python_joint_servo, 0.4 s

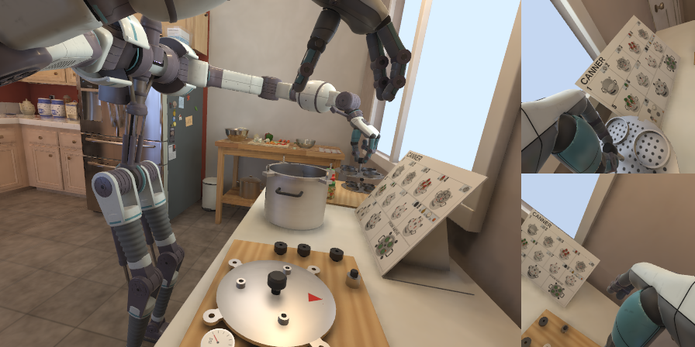R joints 67 64 -34 102 68 -85 20, 688 -436 1267, -1 0 -100, 99 12 -1, 119, tips 21 -14 152, 34 129 154, 9 130 155. L joints 94 39 -94 74 92 -46 -6, 860 178 1065, 1 0 -100, -78 63 0, 4, tips 21 -39 153, 24 -74 155, 9 -55 79. Torso joints 561. Base. Camera 646 -895 1213, -18 96 -24, 98 20 8
right.servo_j([1.175, 1.111, -0.593, 1.781, 1.190, -1.486, 0.349])
right.gripper.move(0.119)
right.move_thumb(0.021, -0.014, 0.152)
right.move_index(0.034, 0.129, 0.154)
right.move_middle(0.009, 0.130, 0.155)
left.servo_j([1.646, 0.686, -1.638, 1.287, 1.608, -0.798, -0.104])
left.gripper.move(0.004)
left.move_thumb(0.021, -0.039, 0.153)
left.move_index(0.024, -0.074, 0.155)
left.move_middle(0.009, -0.055, 0.079)
torso.move(0.561)
base.move(0.000, 0.000, 0.000)

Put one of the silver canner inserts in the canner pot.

right.servo_j([1.176, 1.112, -0.592, 1.782, 1.190, -1.486, 0.349])
right.move_middle(0.008, 0.130, 0.155)
left.servo_j([1.748, 0.719, -1.649, 1.493, 1.534, -0.872, 0.106])
left.gripper.move(0.000)
left.move_thumb(0.023, -0.056, 0.148)
left.move_index(0.026, -0.057, 0.149)
